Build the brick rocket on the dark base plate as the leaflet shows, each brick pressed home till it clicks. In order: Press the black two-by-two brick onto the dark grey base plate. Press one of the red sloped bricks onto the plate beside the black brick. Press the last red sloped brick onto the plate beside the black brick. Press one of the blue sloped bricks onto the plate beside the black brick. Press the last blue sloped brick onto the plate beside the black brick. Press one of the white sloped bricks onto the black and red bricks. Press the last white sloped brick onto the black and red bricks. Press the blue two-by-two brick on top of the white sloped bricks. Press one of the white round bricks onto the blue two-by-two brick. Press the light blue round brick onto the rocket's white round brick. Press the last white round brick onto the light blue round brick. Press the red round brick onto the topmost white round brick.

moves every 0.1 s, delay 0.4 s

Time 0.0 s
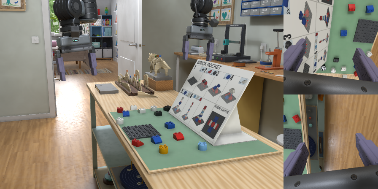C513 R449541480512599496414508450094e441485569 L556533540494599490403492477094e611428587

hold
B500498501
B501492504
B503483509
B504475514
B505467518
B506460522
B507453525
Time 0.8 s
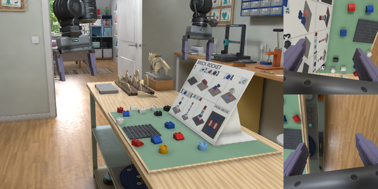C513 R449541479512599496414508450094e440485568 L555533540494599490403492476094e610428587

B508448529
B509443532
B510439533
B511435535
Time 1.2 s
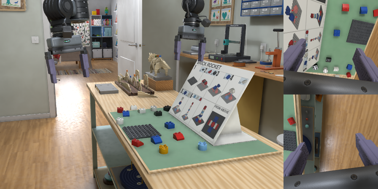C513 R443541470512599497417508445094e431485560 L546533538495599490405492470094e600428588

B511433537
B512431538
B512431538
B511432537
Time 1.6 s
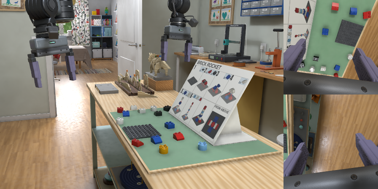C513 R436541455512599498423508437094e415485543 L531533532496599489408492461094e581428587

B511434536
B511437535
B510440533
B509444530
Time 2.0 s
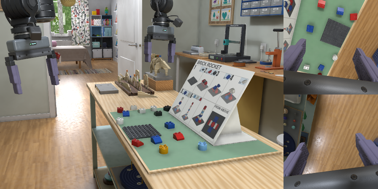C513 R429541436512599499431508428094e399485522 L515533524497599489414492450094e558428584

B508450527
B507456524
B506463521
B504470517
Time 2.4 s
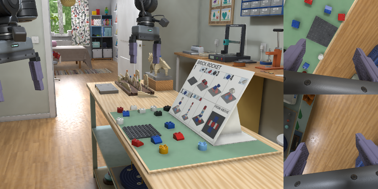C513 R425541419512599501439508421094e386485500 L502533515498599489419492442094e537428579

B503478512
B502486507
hold
hold
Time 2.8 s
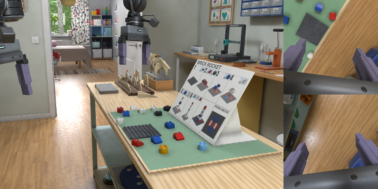C513 R424541406512599502444508417094e378485484 L493533508499599489424492436094e523428574

hold
hold
hold
R500501500 L500501500
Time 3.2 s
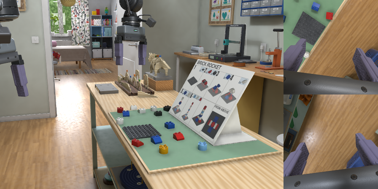C513 R423541403512599502446508416094e375485478 L491533506499599489425492435094e518428572

R500506500e500506500 L500506500e500506500
R500512500e500513500 L500512500e500512500
R500518501e500518500 L500518501e500518500
R500523500e501520501 L500522500e500521500
R500526500e502520501 L500526500e499524499
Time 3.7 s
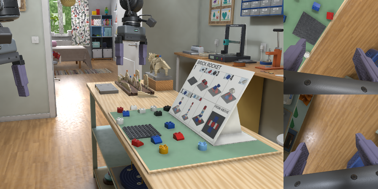C513 R423541403512599502446508416094e376485478 L491534506499599489425492435094e518428572

R500523500e501520501 L500524500e499522499
R500520500e500520500 L500520500e500520500
R500519500e500520500 L500519499e500520500
R500520500e500520500 L500519500e500520500
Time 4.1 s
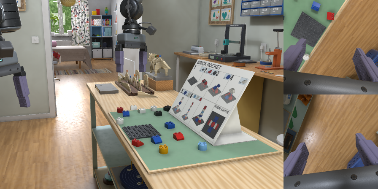C513 R423549403512599502446508416094e376492479 L491541506499599489425492435094e518435572

R500520500e500520500 L500520500e500520500
R500519500e500520500 L500519500e500520500
R500518500e499520499 L500518500e500519500
R500520499e500521500 L500520500e500520500
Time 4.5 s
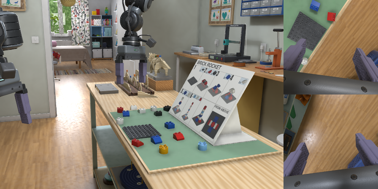C513 R423559404512599502446508416094e376501479 L491551506499599489425492435094e518445572

R500521500e500521500 L500521500e500521500
R500521500e500521500 L500521500e500521500
R500517500e498521499 L500517500e501519500
R500511500e497519498 L500511500e501515501
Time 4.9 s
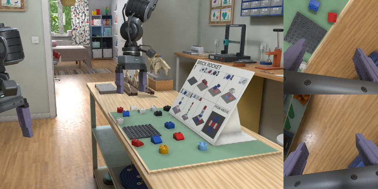C513 R423567403512599502446508416094e376510479 L491560506499599489425492435094e518453572

R500505500 L500505500
hold
hold
hold
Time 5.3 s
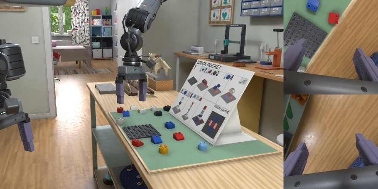C513 R423576403512599502446508416094e376519479 L491569506499599489425492435094e518462572

hold
L498501501499500502460
L495502502498499504460
L489504505495498510460
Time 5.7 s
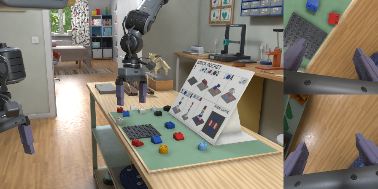C513 R423577403512599502446508416094e376521478 L491570506499599489425492435094e518464572

L484506507491497515500
L484506512487495518461
L489506517483492518500
L499506526481489515500
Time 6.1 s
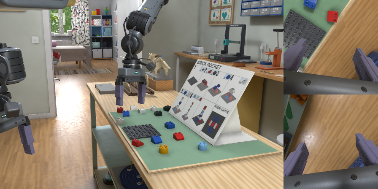C513 R423577403512599502446508416094e376521478 L489570506495599486426487434090e518465574

L511506534481486510500
L522505542482485503500
L529505548485486496500
L532505551490488492500
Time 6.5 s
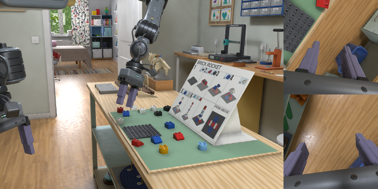C513 R423577403512599502446508416094e376521478 L484573512473590465440456434044e518469594

L532505551493490489500
L532504551496492486500
L531505553498494485500
L530507553499496484500
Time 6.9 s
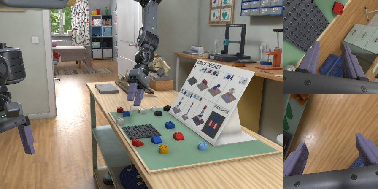C513 R423577404512599502446508416094e376521478 L494575532482578440454439436044e512467623

L529508553501497483500
L529508553502499482500
L529510554503501481500
L529512553505503480500
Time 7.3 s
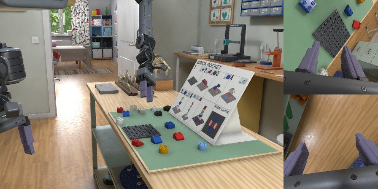C513 R423577403512599502446508416094e376521478 L508577554504576435449446434044e505460638

L528513552506504479500
L526514548506505479500e502516493
L523514543506507480500e502521491
L518511530504506485500e499520494
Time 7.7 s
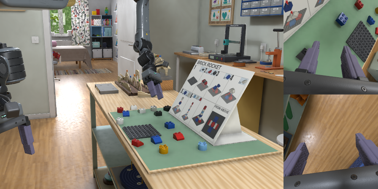C513 R423577403512599502446508416094e376521478 L521581578525574437436465432044e501457643

L511509520503504490500
L506505511502502494500
L504502505501501497500
R500500500 L502501503501500499500
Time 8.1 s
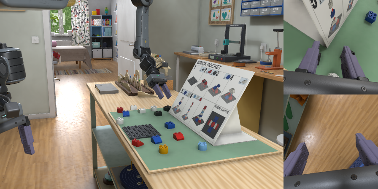C513 R423577403512599502446508416094e376521478 L532587598541569440423492437044e501464641

hold
hold
L500500499
L500501499
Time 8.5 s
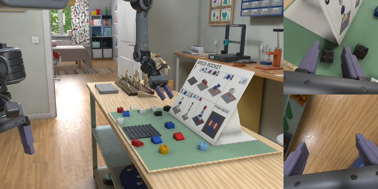C513 R423577403512599502446508416094e376521478 L534589603545567441420500440044e501468640

L500504500
L500507500
L501513499
L503519498500499499500
L502521497
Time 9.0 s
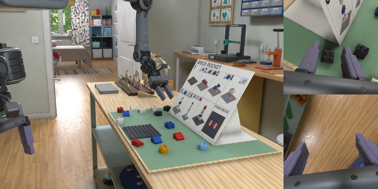C513 R423577403512599502446508416094e376521478 L534589603545567441421500439044e501468640

L501518497
L502512499
L502507499
hold
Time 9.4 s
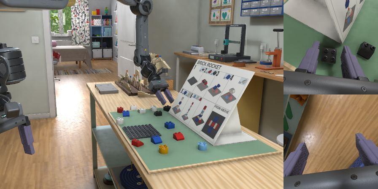C513 R423577403512599502446508416094e376521478 L535596602546567441421500439044e500475637

hold
hold
hold
L500500500500500500460
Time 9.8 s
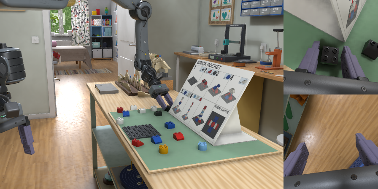C513 R423577403512599502446508416094e375521478 L536601601546567441421500439044e499481634

L500500500500500500460
L500500500500500500460
hold
hold
L500500500500500500466
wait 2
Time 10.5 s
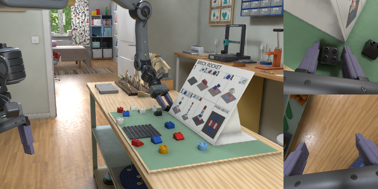C513 R423577403512599502446508416094e376521478 L536601601546567441421500439042e499481634

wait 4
L500496500
L499489500
L500475500
L499463497500501500500
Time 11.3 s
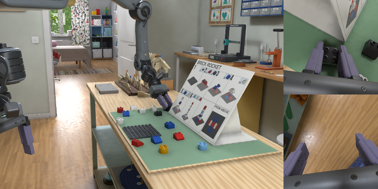C513 R423577403512599502446508416094e376521478 L536601601546567441421500439030e499481634

L493457483500504500500
L486459467500506500500
L479469453499507501500
L476481446499508501500
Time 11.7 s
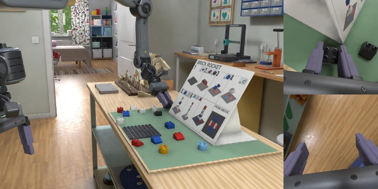C513 R423577403512599502446508416094e376521478 L535595601546567442421500438030e500475637

L475491442500508500500
L474498442500508500500
L474502442500508500500
L474504442500508500500e511519479
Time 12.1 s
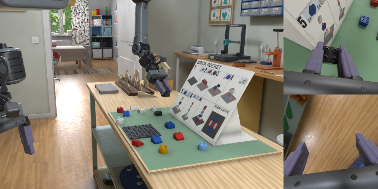C513 R423577403512599502446508416094e376521478 L530578589542567439417500444030e500458644

L474506443500508500500
L475508443500508500500
L474512444500507500500
L476516446500507500500
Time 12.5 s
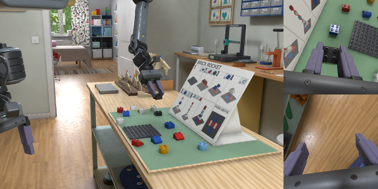C513 R423577403512599502446508416094e375521478 L518576563534567434411501455030e502462640

L480524455500506500500
L485530467500503500500e501530465
L491530483
L498524495
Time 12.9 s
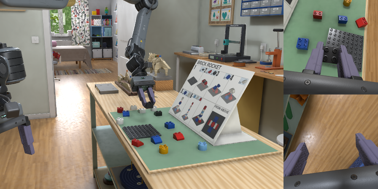C513 R423577403512599502446508416094e376521478 L507580538526567430406501466030e507473628

L500516501
L500509501
L500504500
hold
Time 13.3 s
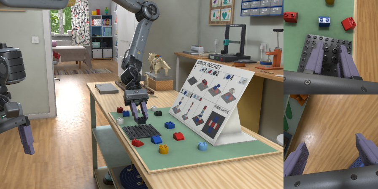C513 R423577403512599502446508416094e375521478 L500592523522567429404501471030e507486614

hold
L500500501500501500500
hold
hold
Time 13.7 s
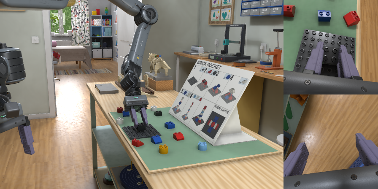C513 R423577403512599502446508416094e376521478 L500597523522567429404501471030e506489612

hold
L500500501
L501501503
L500502502
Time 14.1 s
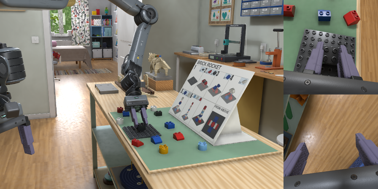C513 R423577403512599502446508416094e376521478 L500597523522567429404501472030e506489612

L500503501
L500503500
L500503500
L500504501501499501500
L499508502
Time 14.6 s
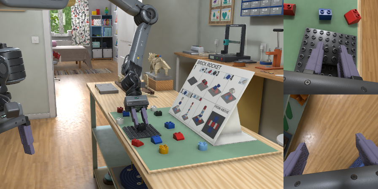C513 R423577403512599502446508416094e376521478 L500598524522567429404501472030e506489612

L498511503502500501500
L497515504503501501500
L497516505
L497515505
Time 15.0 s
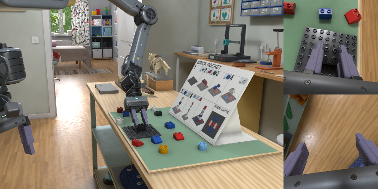C513 R423577403512599502446508416094e376521478 L500598524522567429404500471030e505490612

L498512503
L499508502502500501500
L499506501501500500500
L500505500
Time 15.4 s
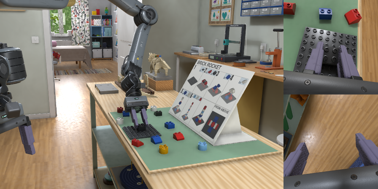C513 R424577403513599502446508416094e376521478 L500598524522566429404500471030e505490612

hold
hold
L500502500
L500499500
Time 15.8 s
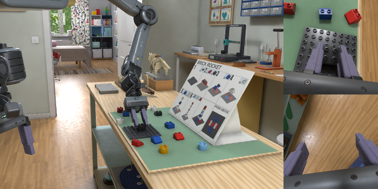C513 R423577403512599502446508416094e376522478 L500598524522566429404500471030e505490612

L500498500
L501496500
L500497500
L500498500
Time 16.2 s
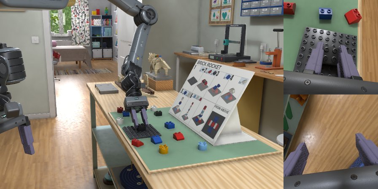C513 R423577403512599502446508416094e376521478 L500598524522567429404500471030e505490612

hold
hold
hold
hold
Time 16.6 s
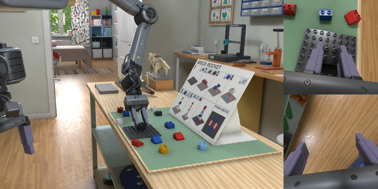C513 R423577403512599502446508416094e375521478 L500597524522567429404500471030e506489613

hold
L500502499
L501503499499500500500
L500503499
L500503500
hold
L501503500
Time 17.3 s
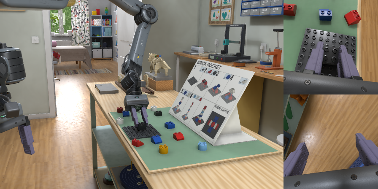C513 R423577403512599502446508416094e375521478 L500597524522567429404500471030e506489612

L500505501
L499507502501500500500
L498511503503500500500
L497512505
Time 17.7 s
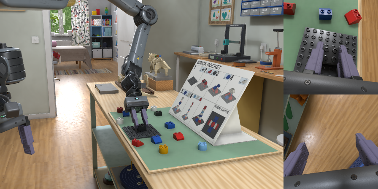C513 R423577403512599502446508416094e375521478 L500598524522567429404500471030e505490612

L497512505503501501500
hold
L498508504502500500500
L499505502
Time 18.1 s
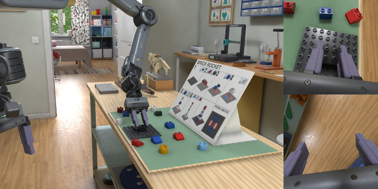C513 R423577403512599502446508416094e376521478 L501599523522567429404500471030e505490611

L499503501501500500500
L499501501
hold
hold
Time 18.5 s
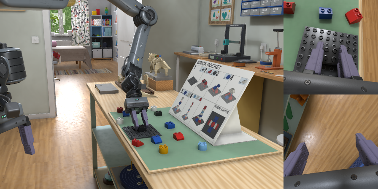C513 R424577403512599502446508416094e376521478 L501599523522566428404500471030e505491612

hold
L500501500501500500514
hold
hold
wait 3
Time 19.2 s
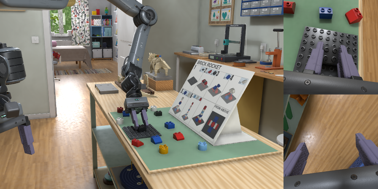C513 R423577403512599502446508416094e375521478 L501599524522567429404500471030e505491612

hold
hold
L500496500
L500490499500501500500
